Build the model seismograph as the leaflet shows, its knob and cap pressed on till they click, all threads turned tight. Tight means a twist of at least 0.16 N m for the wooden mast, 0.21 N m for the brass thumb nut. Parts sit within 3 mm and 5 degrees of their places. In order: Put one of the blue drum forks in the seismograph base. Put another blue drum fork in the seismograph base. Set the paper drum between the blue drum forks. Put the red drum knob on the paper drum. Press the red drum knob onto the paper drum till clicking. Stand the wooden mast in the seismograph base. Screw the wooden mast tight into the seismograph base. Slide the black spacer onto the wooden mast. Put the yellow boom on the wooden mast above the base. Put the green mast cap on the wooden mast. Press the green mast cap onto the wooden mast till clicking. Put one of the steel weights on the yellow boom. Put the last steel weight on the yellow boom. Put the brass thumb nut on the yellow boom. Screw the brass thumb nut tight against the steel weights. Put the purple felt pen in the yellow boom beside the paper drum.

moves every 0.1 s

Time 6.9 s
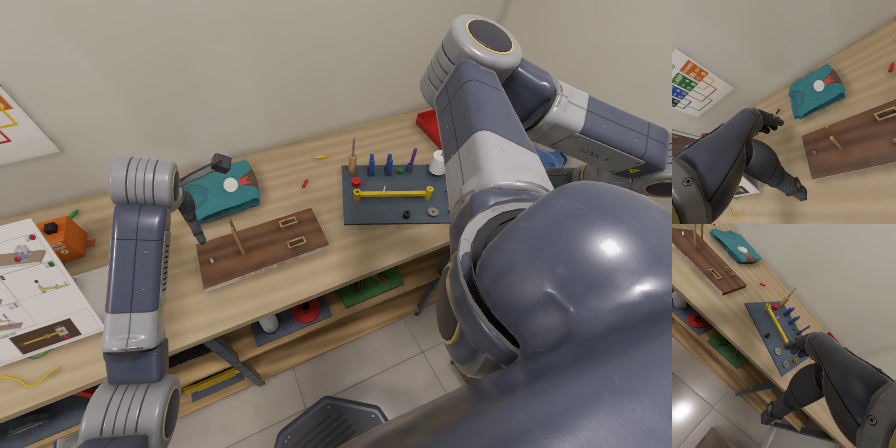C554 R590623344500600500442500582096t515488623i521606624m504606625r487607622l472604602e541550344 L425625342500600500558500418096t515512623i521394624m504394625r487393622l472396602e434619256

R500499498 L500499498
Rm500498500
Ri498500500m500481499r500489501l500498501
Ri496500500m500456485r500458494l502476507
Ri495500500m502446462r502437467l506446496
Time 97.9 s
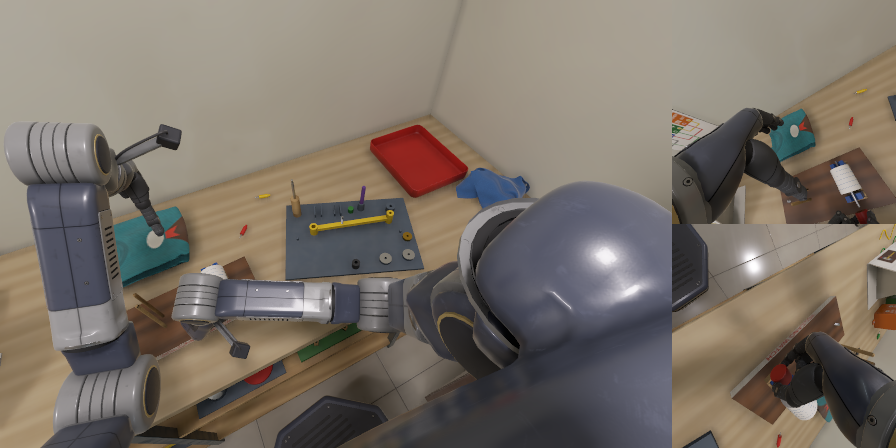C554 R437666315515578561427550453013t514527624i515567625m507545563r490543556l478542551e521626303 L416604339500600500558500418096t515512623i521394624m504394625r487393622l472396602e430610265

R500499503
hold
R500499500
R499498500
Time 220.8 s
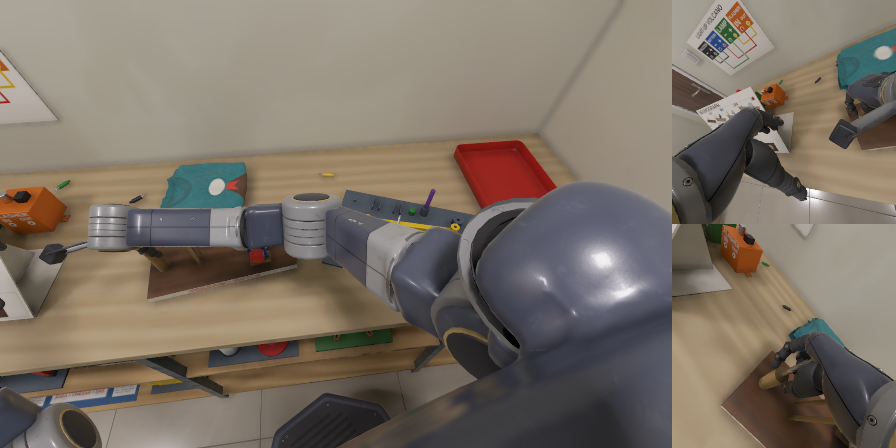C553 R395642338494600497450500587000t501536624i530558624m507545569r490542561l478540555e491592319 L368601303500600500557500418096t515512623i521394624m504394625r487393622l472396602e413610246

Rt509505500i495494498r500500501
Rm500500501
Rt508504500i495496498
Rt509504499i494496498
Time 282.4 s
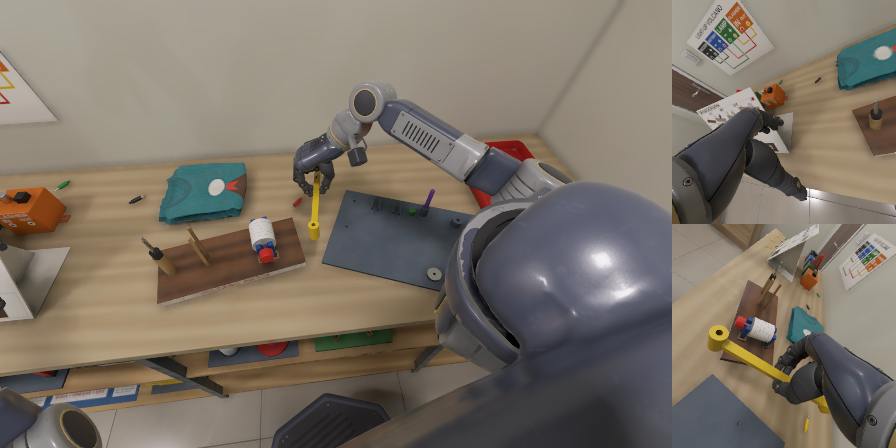C553 R486622367501600500400501506010t515531624i523556626m506557625r490542557l478542552e576584327 L368602304500600500557500418096t515512623i521394624m504394625r487393622l472396602e412611246

R473492491500520500500e490501506
R474492492500519501500e488499508
R474492492500518501500e486497510
R474492491500518500500
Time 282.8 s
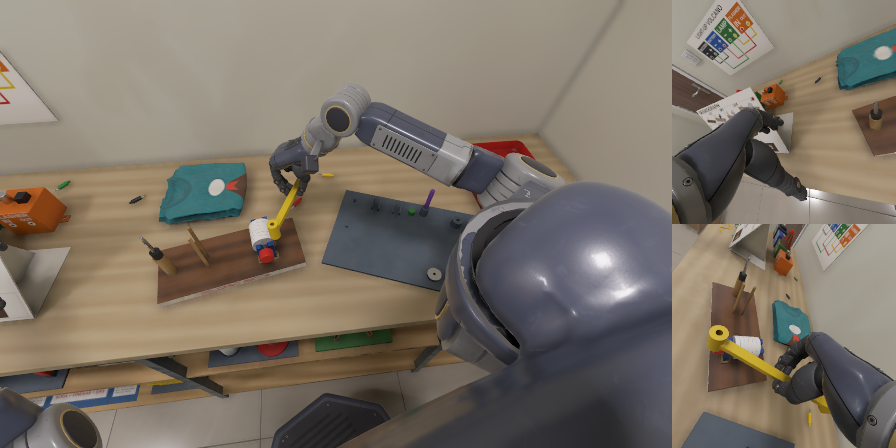C553 R476615362500600500406500533010t515531624i523556626m506557625r490542557l478542552e574581329 L370599301500600500558500418096t515512623i521394624m504394625r487393622l472396602e415608243

R475492491500517500500
R475491491500517500500
R474491490500517500500e475489516
R473490490500517500500e473488516
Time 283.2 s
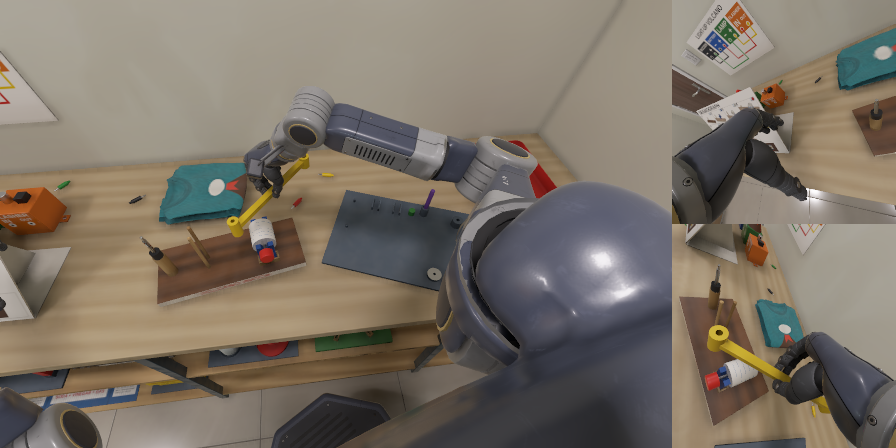C553 R465612358501600500418501557010t515531624i523556626m506557625r490542557l478542552e564578335 L370599301500600500558500418096t515512623i521394624m504394625r487393622l472396602e415608243

R473489489501516500500e467488515
R472488488501516500500e463486514
R471488488500517500500e459485513
R471487488500516500500m500498500
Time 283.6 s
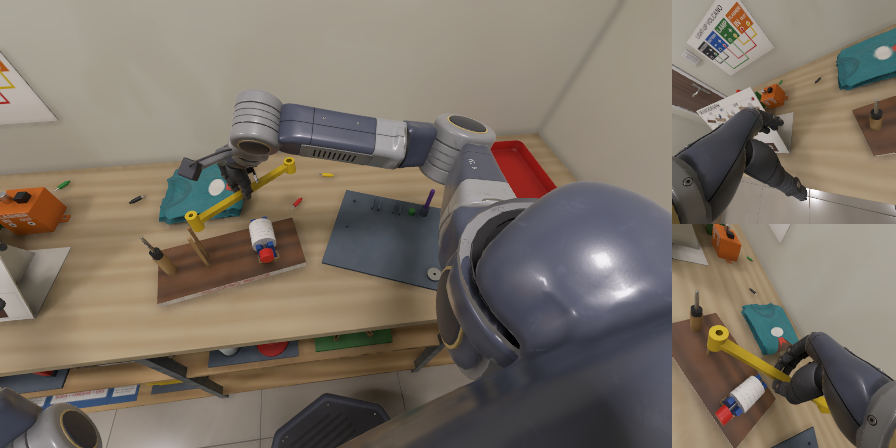C553 R450610355501600500435500576010t515531624i523556626m506557625r490542557l478542552e546574343 L368602303500600500557500418096t515512623i521394624m504394625r487393622l472396602e412611246

R473486487500515500500
R475486487500513500500
R477487488500512500500
R479487489500511500500
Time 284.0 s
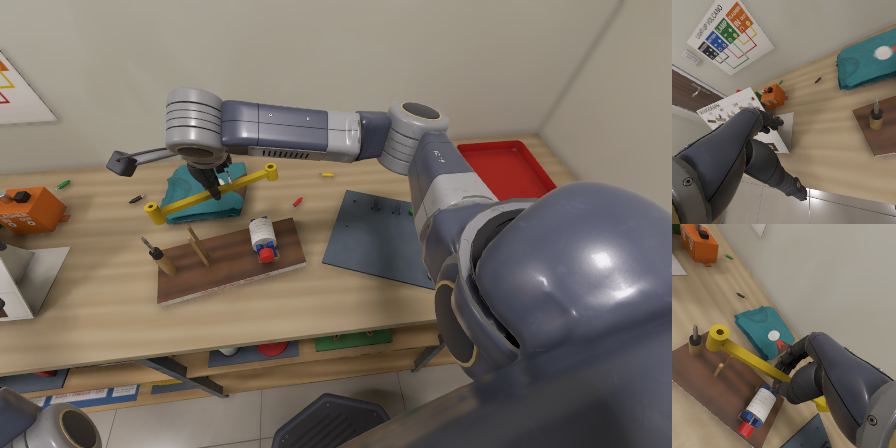C553 R439604350501600500451501587010t515532624i523556626m506557626r490542557l478542552e529570344 L368601303500600500557500418096t515512623i521394624m504394625r487393622l472396602e412610246

R481487490501509500500e468488497
R483488490501508500500e471488496
R485489491500507500500e474491495
R487490491500506501500e479494495
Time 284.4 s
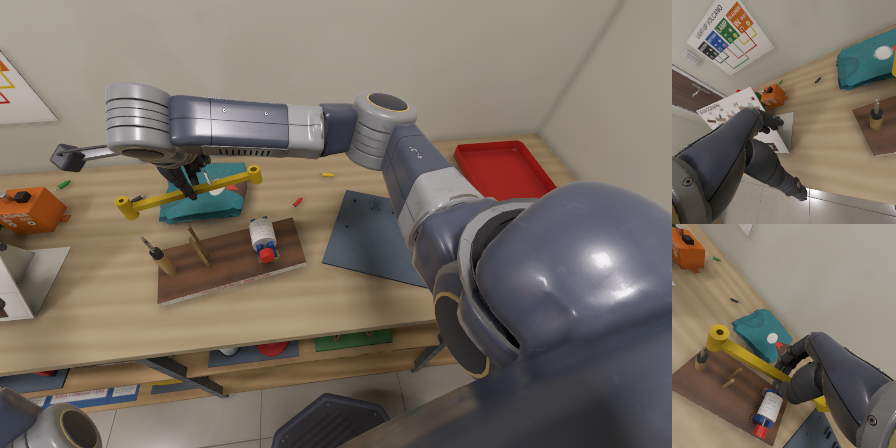C553 R431599347501600500462500593010t515532624i523556626m506557626r490542557l478542552e516565343 L368602303500600500557500418096t515512623i521394624m504394625r487393622l472396602e413611246

R490492492500506500500e481492495
R492493494500505500500e486494496
R494494495500503500500
R497495497500502500500
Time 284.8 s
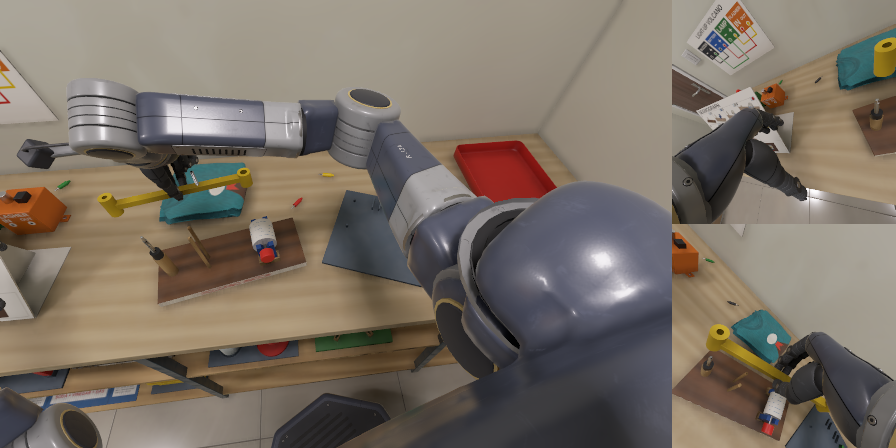C553 R429594342501600500468500595010t515532624i523556626m506557626r490542557l478542552e512560339 L371599301500600500558500418096t515512623i521394624m504394625r487393622l472396602e415608243

R499497498
R500498499
Rm500497498
R501499499
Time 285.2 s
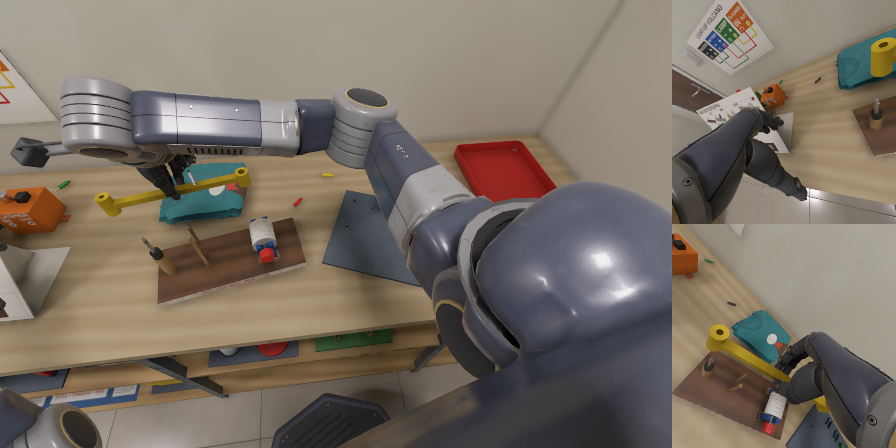C553 R429593342501600500468500595010t515532624i523556626m506557625r490542557l478542552e511559339 L371599301500600500558500418096t515512623i521394624m504394625r487393622l472396602e415608243

hold
hold
hold
hold
R502500500
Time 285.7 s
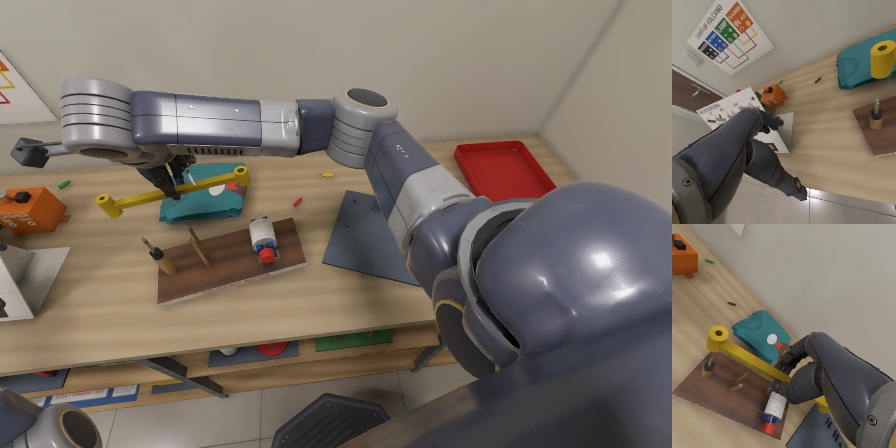C553 R429593341501600500468500595010t515532624i523556626m506557625r490542557l478542552e511559339 L371599301500600500558500418096t515512623i521394624m504394625r487393622l472396602e415608243

hold
hold
hold
R502506499
R502514499
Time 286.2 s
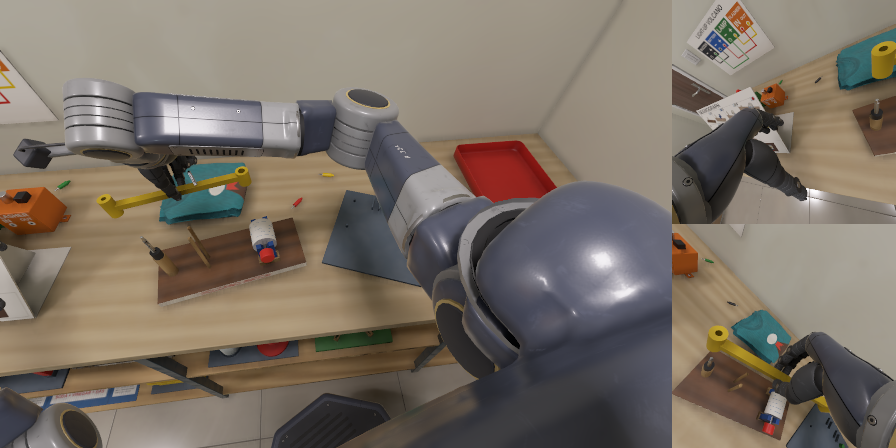C553 R429594342501600500468500595010t515532624i523556626m506557625r490542557l478542552e511560339 L371599301500600500558500418096t515512623i521394624m504394625r487393622l472396602e415608243

R501521499
R501525499
R501524500
R501521500e502509499
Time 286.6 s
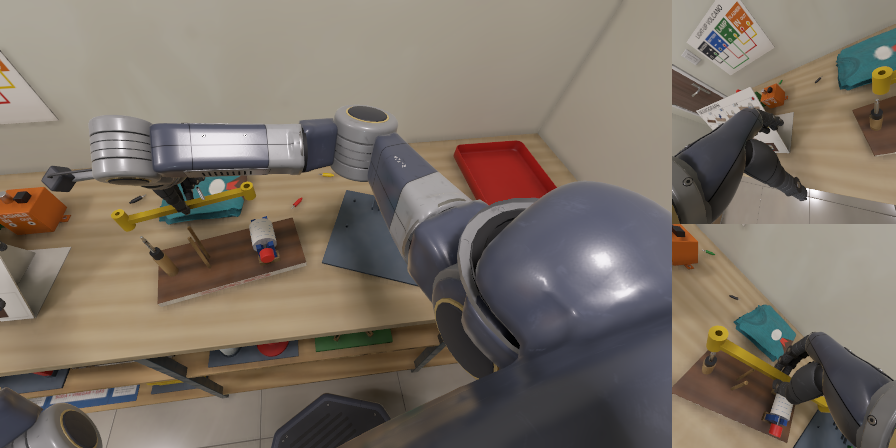C553 R429605342501600500468500595010t515532624i523556626m506557625r490542557l478542552e512566338 L371599301500600500558500418096t515512623i521394624m504394625r487393622l472396602e415608243

R501515499e500505499
R502510499e500505499
R501506499e500504499
R501503499e499503499
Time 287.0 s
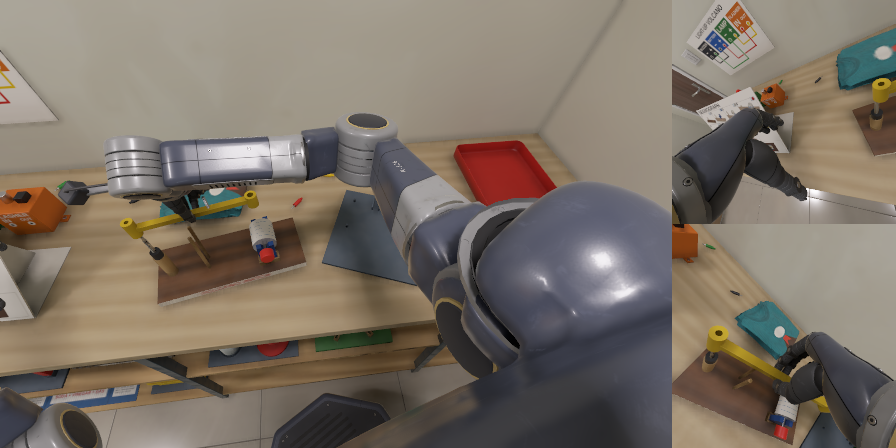C553 R429610342501600500468500595010t515532624i523556626m506557625r490542557l478542552e513569338 L371599301500600500558500418096t515512623i521394624m504394625r487393622l472396602e415608243

R501501499e499499500
Re499499500
hold
hold
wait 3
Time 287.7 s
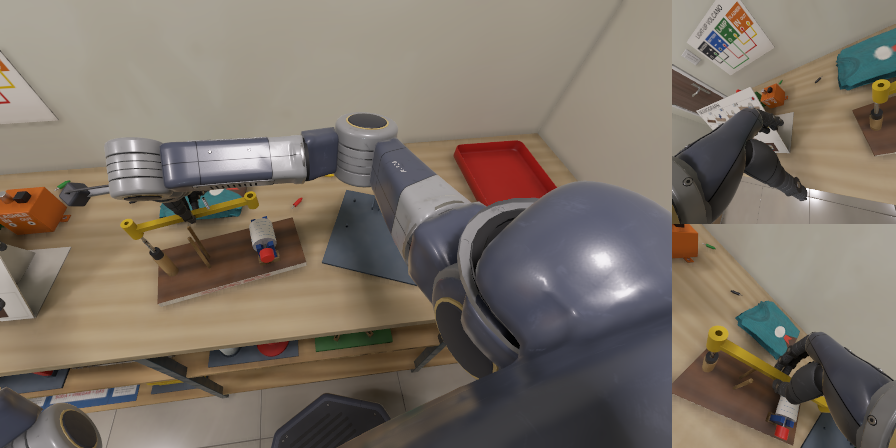C553 R427614344501600500469500595010t515532624i523556626m506557625r490542557l478542552e511572340 L368602303500600500557500418096t515512623i521394624m504394625r487393622l472396602e413611246

R500503501501502501500
R500508502501503501500
R500510500
R500509500
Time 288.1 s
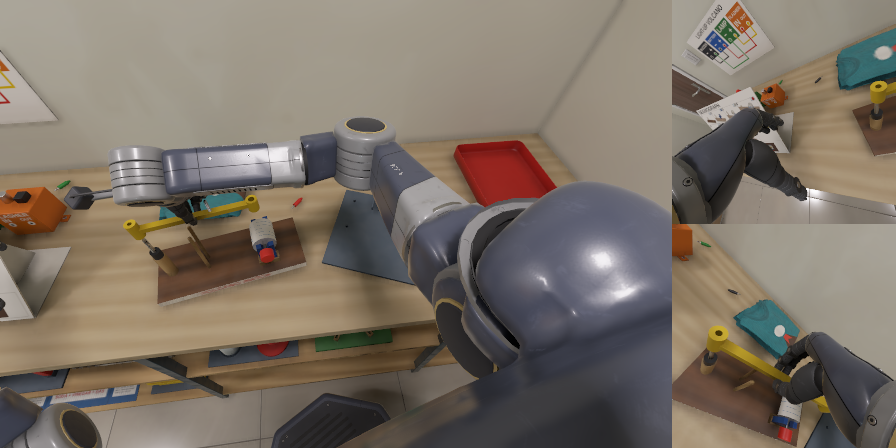C553 R427617345500600501472499596010t515532624i523556626m506557625r490542557l478542552e510573339 L368602303500600500557500418096t515512623i521394624m504394625r487393622l472396602e413611246

R501507500
R501504499
R501501499
hold
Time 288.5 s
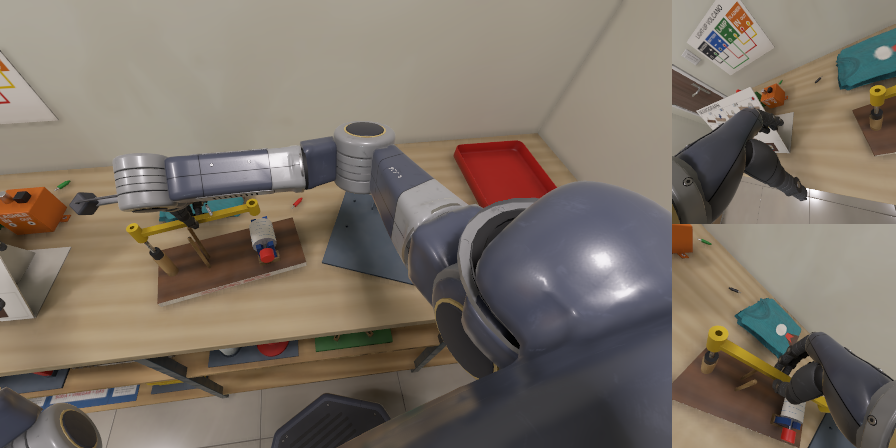C553 R426619345500600501472499596010t515532624i523556626m506557625r490542557l478542552e510575339 L368602303500600500557500418096t515512623i521394624m504394625r487393622l472396602e413611246

hold
R501501500501500498500t502514496i499493497m500495498
R500503499502500495500t503520493i498490496m500492497
R500505499503500493500t503521493r500501499
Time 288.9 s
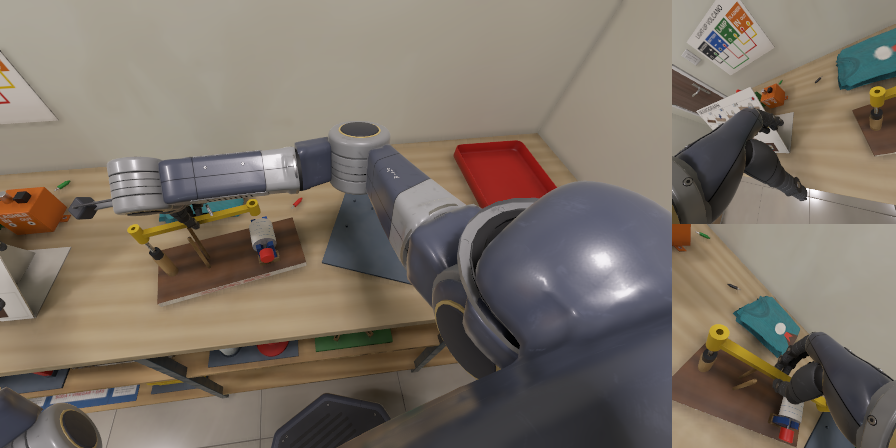C553 R426620345505600503471499596009t515533624i523556625m507557625r490542557l478542552e508574338 L368602303500600500557500418096t515512623i521394624m504394625r487393622l472396602e412611246

R500507499503500493500i498489496m499491496l500500499
R500510499
R501513499r500500499
R502514500500500500500
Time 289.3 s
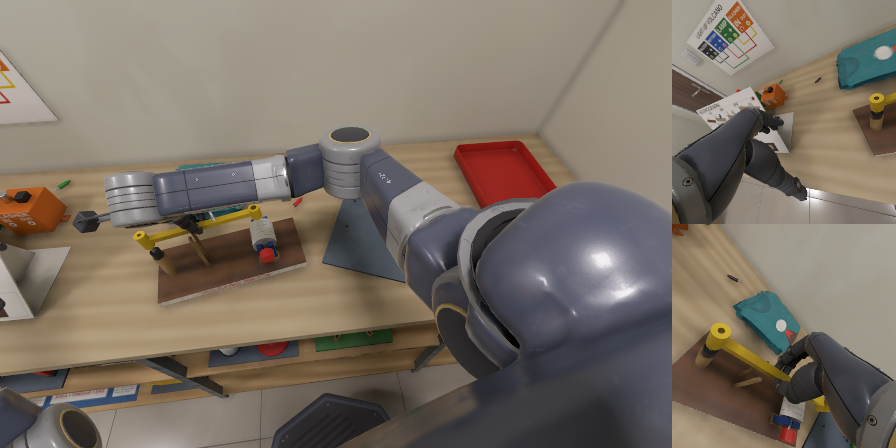C553 R426626345510599505471498596009t515533624i523556626m506557626r490543556l478542551e506575337 L368602303500600500557500418096t515512623i521394624m504394625r487393622l472396602e413611246

R502514500e499503499
R501512499
R501510499
R501507499
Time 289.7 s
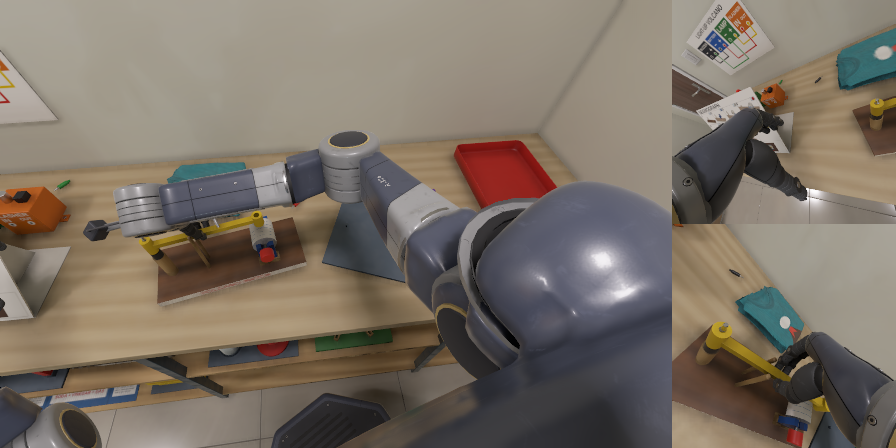C553 R426631345510599505471499596009t515533624i523556626m506557626r490543556l478542551e506577337 L368601303500600500557500418096t515512623i521394624m504394625r487393622l472396602e413610246

R501504500
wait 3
Rt502511497i499494498m500495498
Rt501500500i500499500m500499500
R501500499t500499500i500502500m500502500
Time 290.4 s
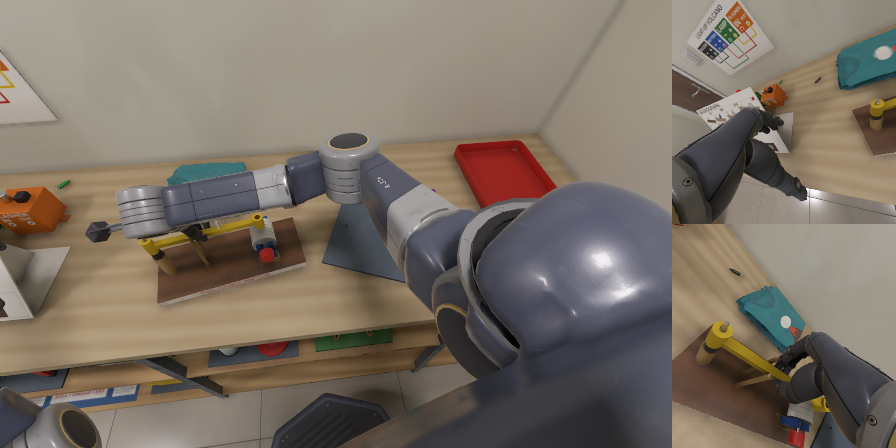C553 R426631345510599505471498596011t515531625i524557626m507558626r490543556l478542551e506578336 L368601303500600500557500418096t515512623i521394624m504394625r487393622l472396602e412610246

Rt500498500i500503500m500503500
Rt500497500i500504500m500504500
Rt500493500i500510500m500509500r500499502l500499501
Rt500491500i500512500m500511500r500499504l500500503
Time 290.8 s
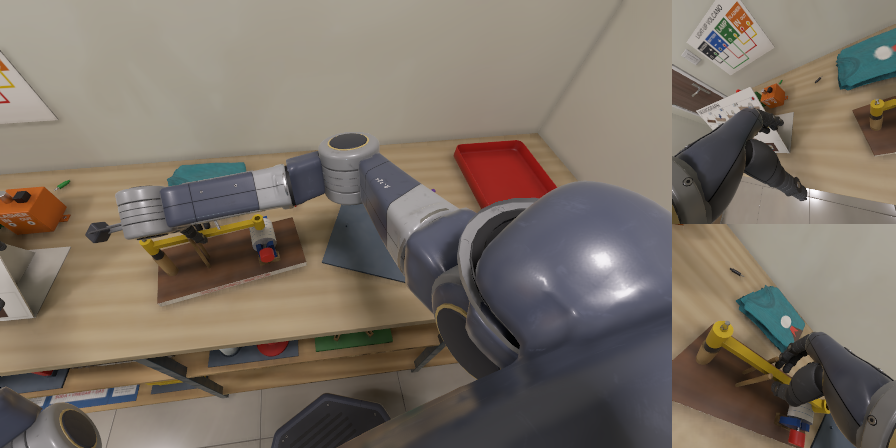C553 R426632345510599505471499596024t515526625i524565626m507565626r490542557l478541552e506578336 L368601303500600500557500418096t515512623i521394624m504394625r487393622l472396602e412610246

Rt500495500l500499503
Rr500499506l501498506
hold
Rr500499505l500500503
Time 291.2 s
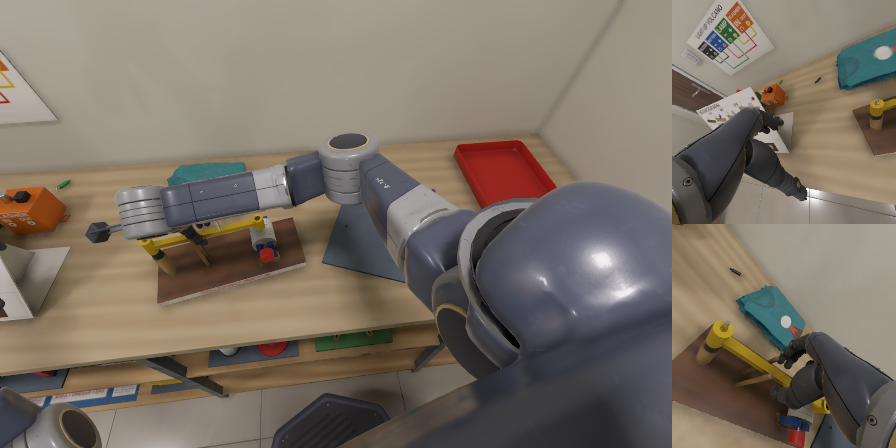C553 R426632345510599505471499596034t515522625i524571626m507571626r490541564l478539558e506578336 L368601303500600500557500418096t515512623i521394624m504394625r487393622l472396602e412610246

Rr500500502l500500502
Rr500500502
hold
R501496500
R501490500l501500500
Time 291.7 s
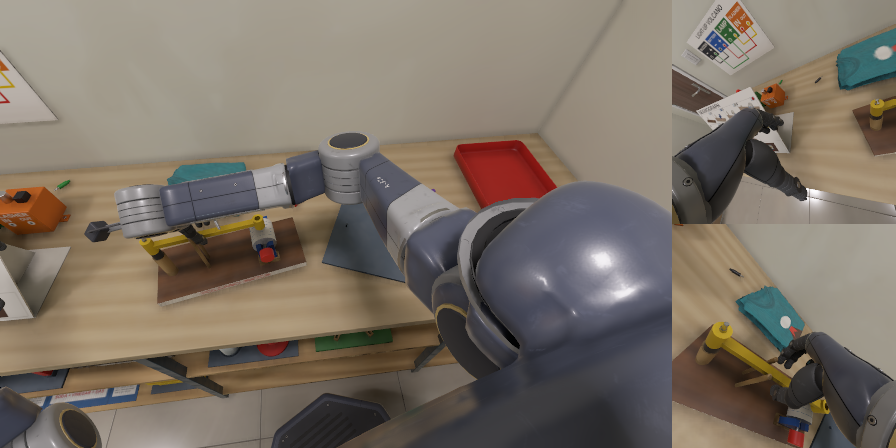C553 R426630345510599505471498596034t515522625i524571626m507571626r490540566l478539559e506577336 L368601303500600500557500418096t515512623i521394624m504394625r487393622l472396602e412610246

R501482499
R501476499
R502469499
R502462499e498479504
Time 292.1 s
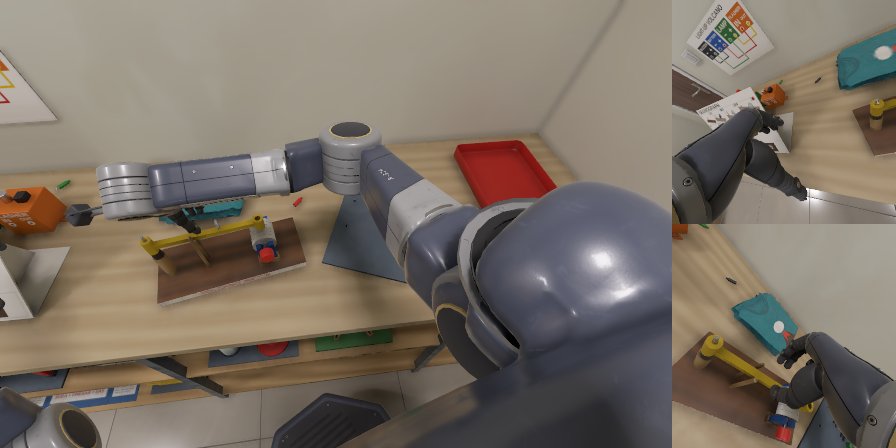C553 R426619345510599505471498596034t515522625i524571626m507571626r490541566l479539559e506573337 L368601303500600500557500418096t515512623i521394624m504394625r487393622l472396602e412610246

R501457500
R500454500
R501456499
R501461499e495479500
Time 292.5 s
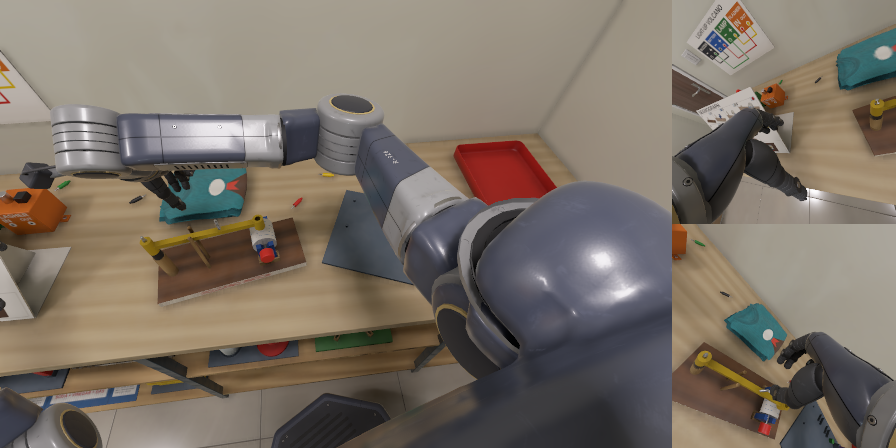C553 R429597343510599505471498596034t515522625i524571626m507571626r490541566l479539559e506561337 L371599301500600500558500418096t515512623i521394624m504394625r487393622l472396602e415608243

R501469499e497482500
R501475499e496485499
R501483499
hold
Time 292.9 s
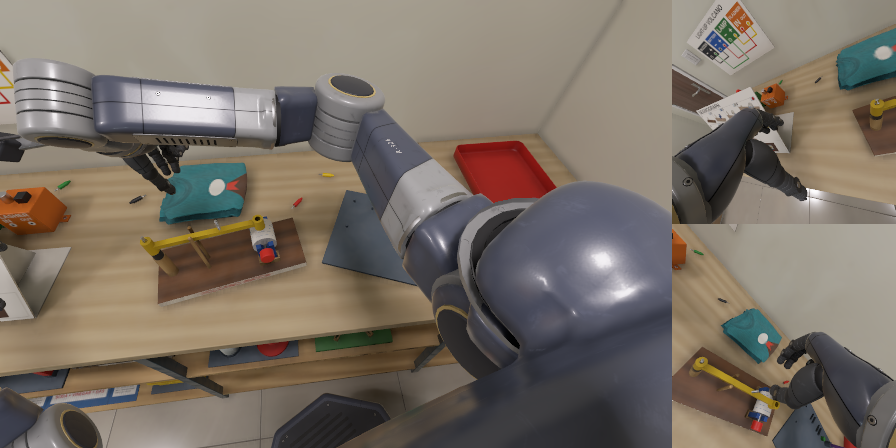C553 R429587342510599505471498596034t515522625i524571626m507571626r490541566l479539559e505554337 L371599301500600500558500418096t515512623i521394624m504394625r487393622l472396602e415608243

R501499500
hold
hold
R502500500
R504503503
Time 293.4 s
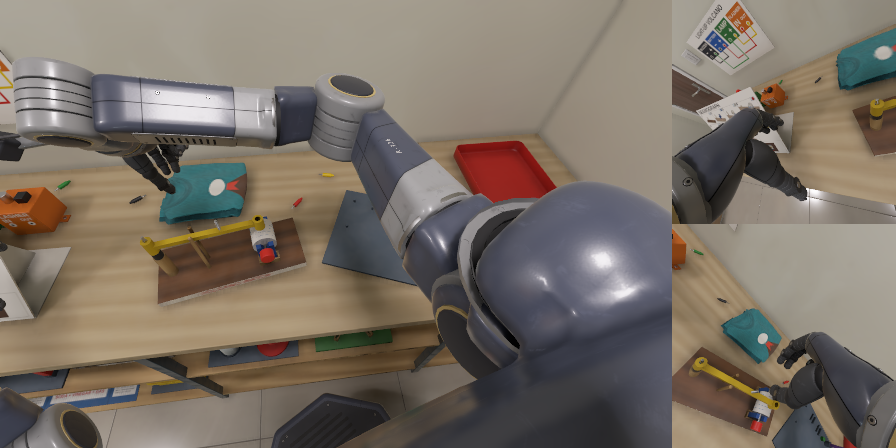C553 R429588343510599505471499596034t515522625i524571626m507571626r490541566l479539559e505554337 L371599301500600500558500418096t515512623i521394624m504394625r487393622l472396602e415608243

R508507508499499499500
R514512515498498497500e513514505
R520518521497497497500e518522506
R525523525496496497500e526526507
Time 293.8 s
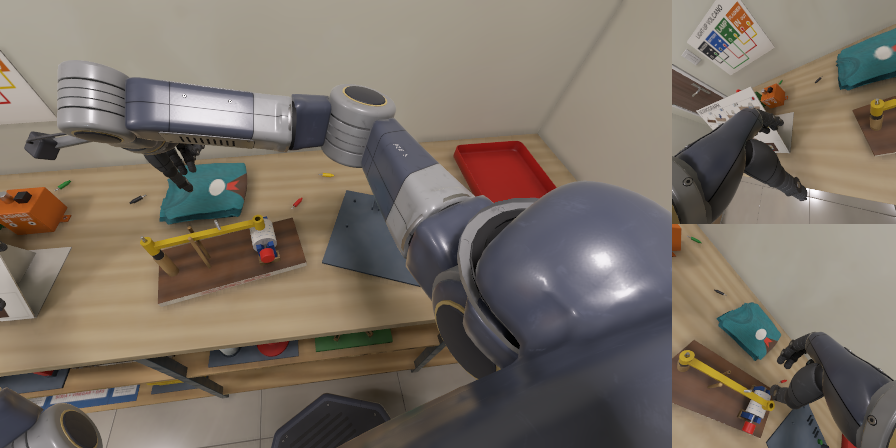C553 R434593349513599502468502595034t515522625i524571626m507571626r490541566l479539559e511560339 L371599301500600500558500418096t515512623i521394624m504394625r487393622l472396602e416608244

R531526529496495497500e531529506
R537528532495495498500e537532504
R544530534496495498500e542536500
R550531534496495499500e545539494
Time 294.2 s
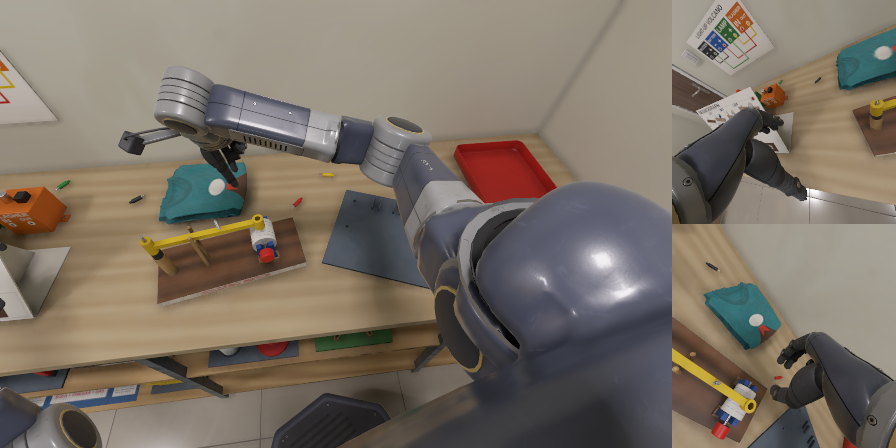C553 R448609365518598496462510592034t515522625i524571626m507571626r490541566l479539559e525577342 L368602303500600500557500418096t515512623i521394624m504394625r487393622l472396602e413611246

R555532533497496500500e547540488
R559532531498496501500e547541481
R563530528499497501500e544542474
R567528525501498501500e540540467
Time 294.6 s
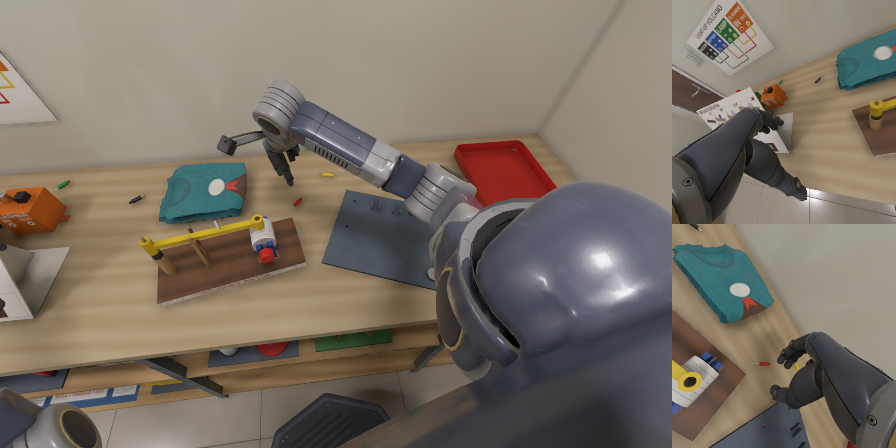C553 R474623380517598493456514589034t515522625i524571626m507571626r490541566l479539559e546595334 L368601303500600500557500418096t515512623i521394624m504394625r487393622l472396602e412611246

R570527521503499501500e536538461
R571525517504500501500e529536457
R571522511505501500500e521533455
R570520506505502498500e514529455
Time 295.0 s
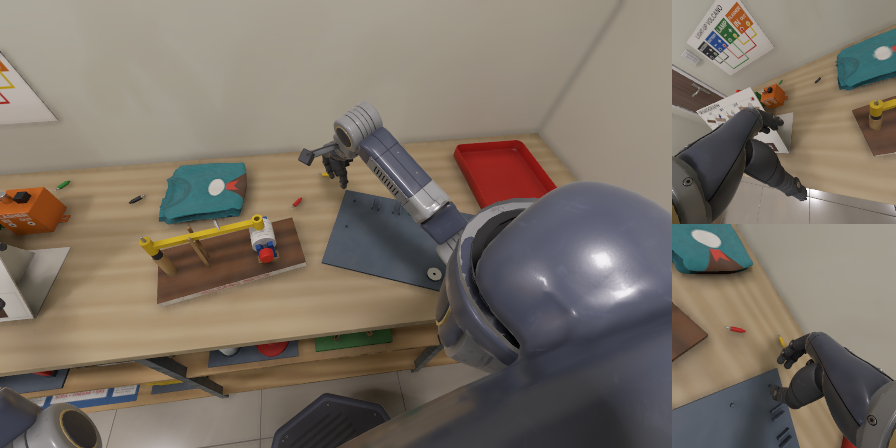C553 R505634388515599499456508589034t515522625i524571626m507571626r490541566l479539559e560612314 L368601303500600500557500418096t515512623i521394624m504394625r487393622l472396602e412611246

R567518501506503497500e507525457
R563516497506504497500e502521459
R558514494505505497500e497517463
R551512491504505496500e493514469
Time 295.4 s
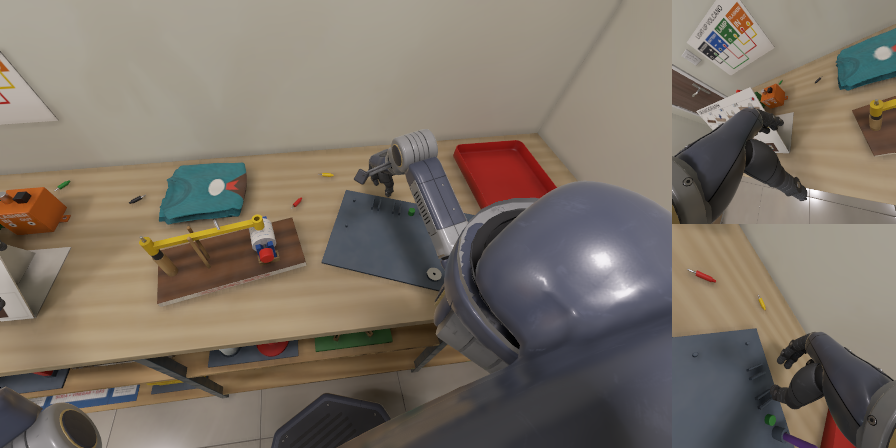C553 R534642388519598506462502592034t515522625i524571626m507571626r490541566l479539559e561622296 L368601304500600500557500418096t515512623i521394624m504394625r487393622l472396602e412610246

R543510489503504495500e492511474
R536508490502503496500e492508480
R527506491502503497500e493506485
R518504493502502498500
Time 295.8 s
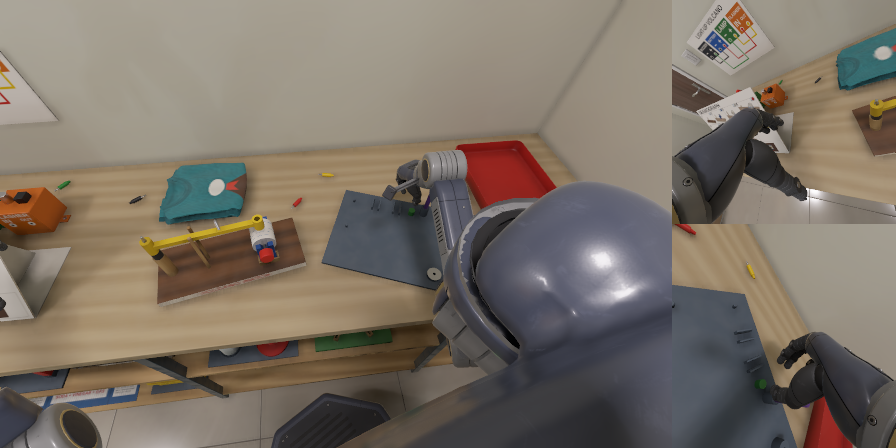C553 R552643383525597509466500594034t515522625i524571626m507571626r490541566l479539559e560623284 L370599301500600500558500418096t515512623i521394624m504394625r487393622l472396602e415608244

R509501496501501498500
R503500498500501499500
hold
hold
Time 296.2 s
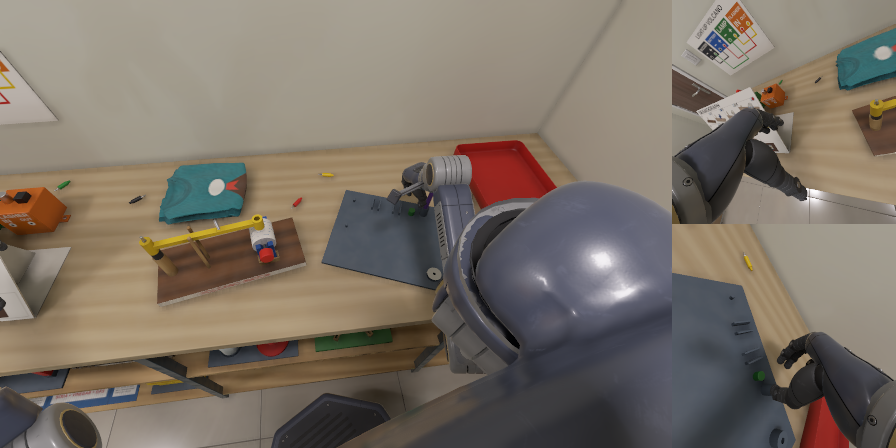C553 R553647383526596509468500595034t515522625i524571626m507571626r490541566l479539559e557627284 L368602304500600500557500418096t515512623i521394624m504394625r487393622l472396602e412611246

R500499499
hold
hold
R499499499
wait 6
R500499499
hold
hold
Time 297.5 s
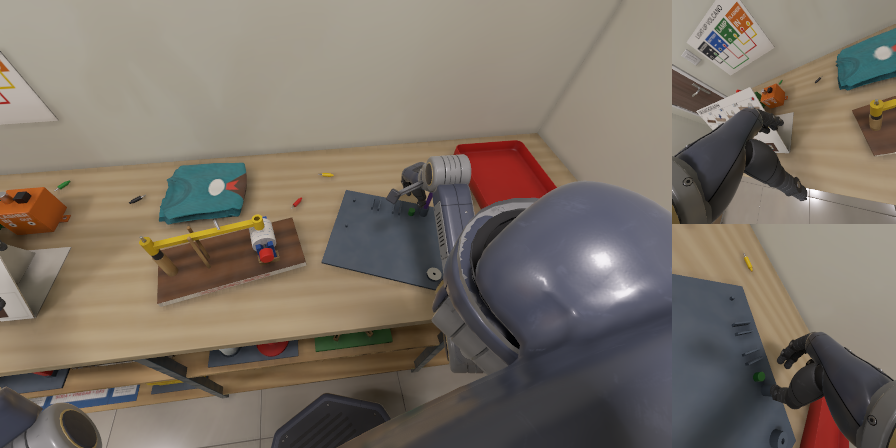C553 R553647383526596509468500595034t515522625i524571626m507571626r490541566l479539559e557627284 L368602304500600500557500418096t515512623i521394624m504394625r487393622l472396602e412611246

R500505499
R500512499
R500517498
R500519499
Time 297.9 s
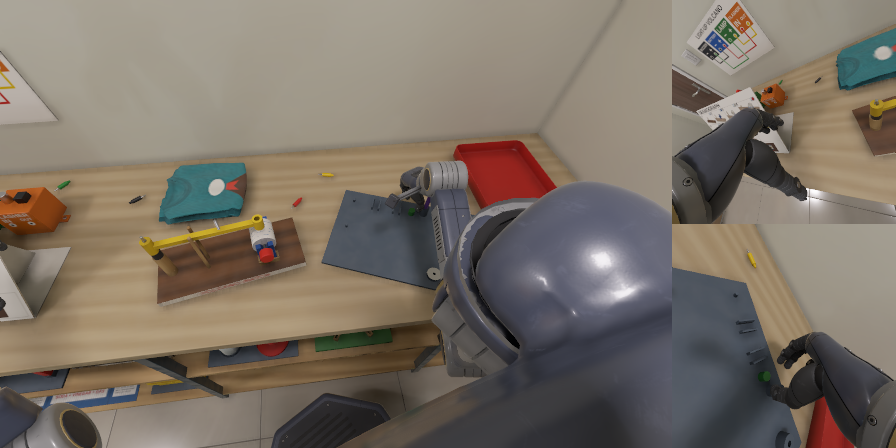C553 R552651383526596509468500595034t515522625i524571626m507571626r490541566l479539559e555627282 L368602304500600500557500418096t515512623i521394624m504394625r487393622l472396602e412611246

R500520499
R500517499
R500512499
R500508499
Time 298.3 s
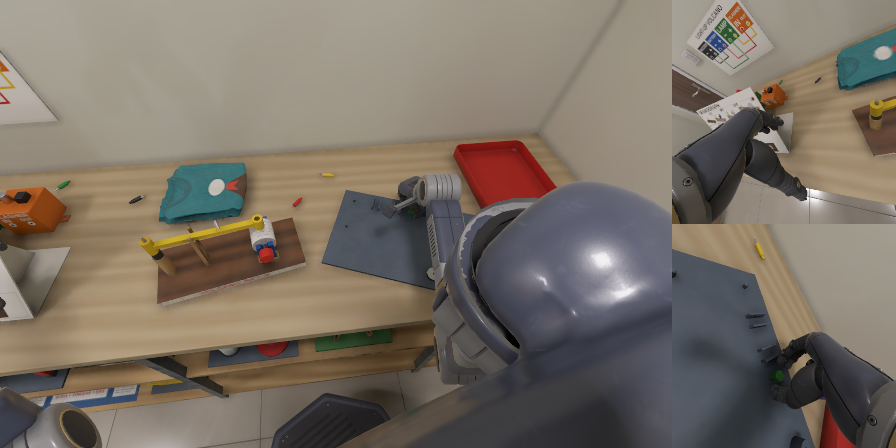C553 R552659383526596509468500595034t515522625i524571626m507571626r490541566l479539559e552628280 L368602304500600500557500418096t515512623i521394624m504394625r487393622l472396602e412610246

hold
Rm500500499
R500500499
hold
Rt500505500i500495500m500496500
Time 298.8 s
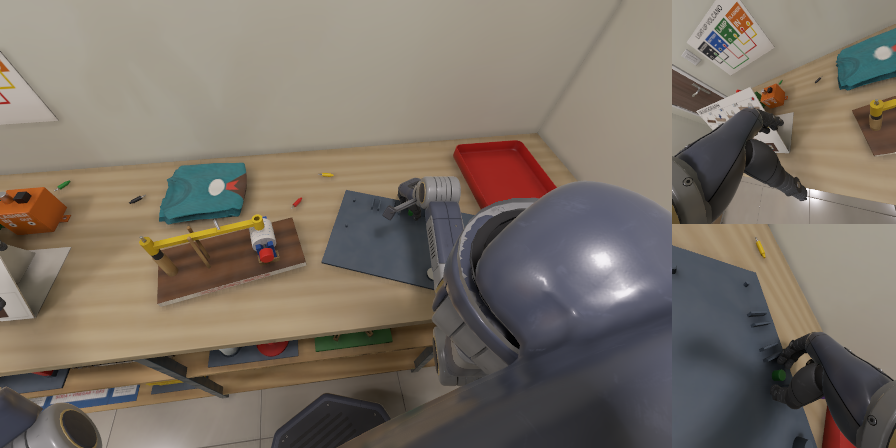C553 R552660383526596509468500595033t515523625i523571626m507571625r490541566l479539559e552629280 L368602304500600500557500418096t515512623i521394624m504394625r487393622l472396602e412611246

Rt500506500i500494500m500495500
Ri500494500m500495500
Rt500505500i500493500m500495500
Rt500505500i500494500m500495500
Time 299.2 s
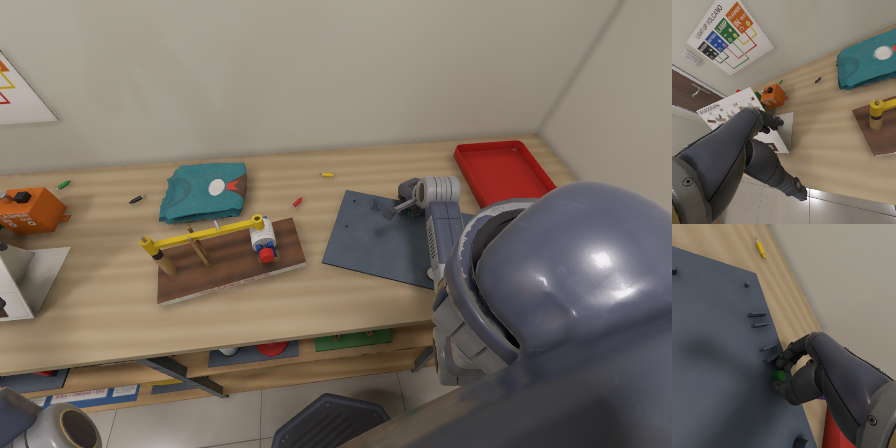C553 R552660383526596509468500595019t515530625i523564626m507564625r490541566l479539559e552629280 L368602304500600500557500418096t515512623i521394624m504394625r487393622l472396602e412611246

Ri500493499m500495500
Rt500505500i500493499m500495500
Rt500505500i500494500m500495500
Rt500503499i500499500m500499500
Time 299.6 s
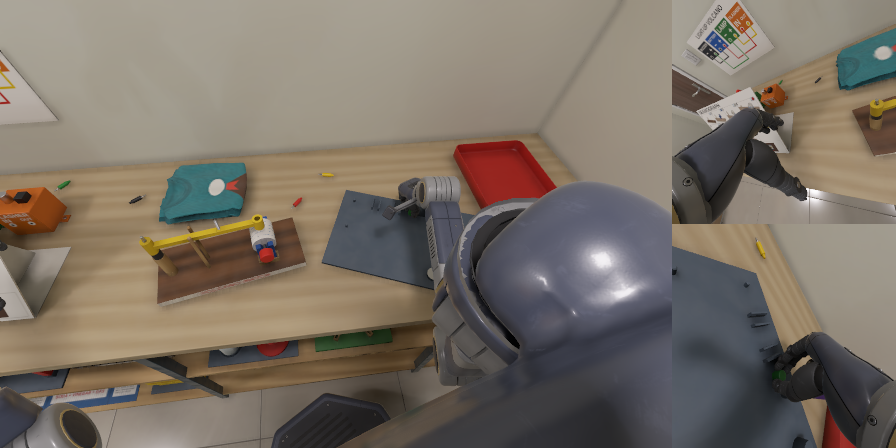C553 R552660383526596509468500595012t515532625i524558626m507560626r490541566l479539559e552629280 L368602304500600500557500418096t515512623i521394624m504394625r487393622l472396602e412611246

Rt500508497i499497498m499497498r500500498l500500499
Rt501514495i499495497m499495497r500500497l500500497
Rt501515495i499494497m499493496r500500497
Ri499493498m500493497r500500497l501501497
